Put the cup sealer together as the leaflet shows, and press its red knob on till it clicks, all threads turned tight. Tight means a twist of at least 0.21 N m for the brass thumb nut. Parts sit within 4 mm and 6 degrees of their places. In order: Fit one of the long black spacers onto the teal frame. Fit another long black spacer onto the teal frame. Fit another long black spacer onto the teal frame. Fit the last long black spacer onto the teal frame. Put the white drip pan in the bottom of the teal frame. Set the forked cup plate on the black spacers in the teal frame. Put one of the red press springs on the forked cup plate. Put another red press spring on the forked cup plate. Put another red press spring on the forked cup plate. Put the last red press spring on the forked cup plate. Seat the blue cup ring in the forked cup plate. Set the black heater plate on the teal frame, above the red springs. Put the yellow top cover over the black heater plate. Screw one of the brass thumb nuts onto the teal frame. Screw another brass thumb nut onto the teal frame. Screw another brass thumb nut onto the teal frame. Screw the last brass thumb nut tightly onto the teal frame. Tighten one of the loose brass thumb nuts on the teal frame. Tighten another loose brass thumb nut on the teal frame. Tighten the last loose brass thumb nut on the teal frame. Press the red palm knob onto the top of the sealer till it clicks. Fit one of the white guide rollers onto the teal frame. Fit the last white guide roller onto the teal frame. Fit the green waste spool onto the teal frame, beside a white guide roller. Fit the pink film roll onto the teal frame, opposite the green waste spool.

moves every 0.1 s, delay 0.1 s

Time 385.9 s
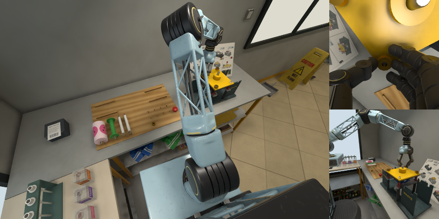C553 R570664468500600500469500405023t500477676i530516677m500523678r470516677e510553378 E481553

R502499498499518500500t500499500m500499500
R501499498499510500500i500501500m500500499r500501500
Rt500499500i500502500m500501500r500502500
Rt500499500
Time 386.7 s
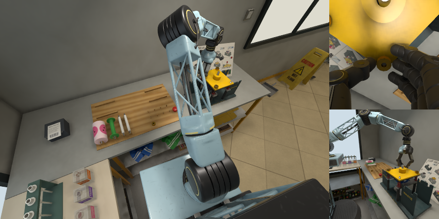C553 R571664467500600500449500414035t500470676i530523677m500528678r470524677e509555379 E481553

Rt500500499i500504501m500499500r500504501
R500495500t500499500i500505501m500502500r500505501
R500489500t500498500
R500486500
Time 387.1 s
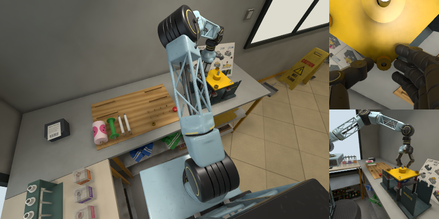C553 R571662467500600500449500414039t500468676i530530678m500530678r470530678e509554378 E481553

R500487500i500502500r500502500
R500492500
hold
hold
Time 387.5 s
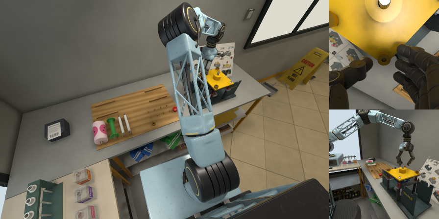C553 R571658467500600500449500414042t500466676i530532678m500531678r470531678e509552377 E481553

hold
R500494500
R499488499
R495484496500496500500
R490486491500491500500
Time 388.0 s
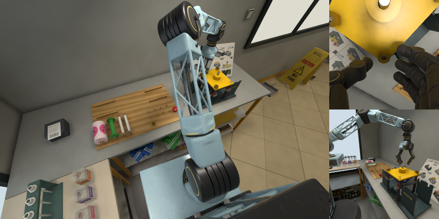C553 R570655467500600500451500413042t500466676i530532678m500531678r470531678e509550376 E481553

R483495485500484500500
R477505479500479500500e486483483
R472512475500474500500
R470513473500472500500
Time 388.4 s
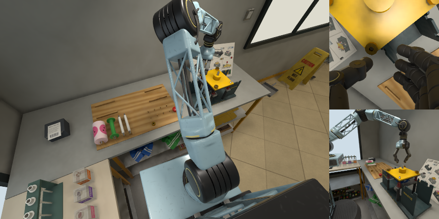C553 R561656459500600500477500403042t500466676i530532678m500531678r470531678e504543369 E481553

R470513472500471500500
R469513473499471500500
R469514473499472500500
R469514472499472500500
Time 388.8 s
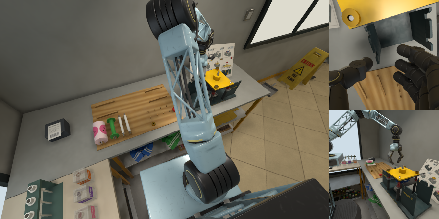C553 R549662448500600500518500402042t500466676i530532678m500531678r470532678e501535360 E481553

R469513472500471500500
R469513472500471500500
R470513472499472500500
R470514473499472500500
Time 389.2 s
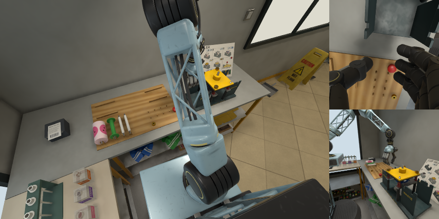C553 R536668436500600500556500417042t500466676i530532678m500531678r470532678e501529351 E481553

R469514473499471501500
R469514472499471501500
R470513472500472501500
R469513472500472500500
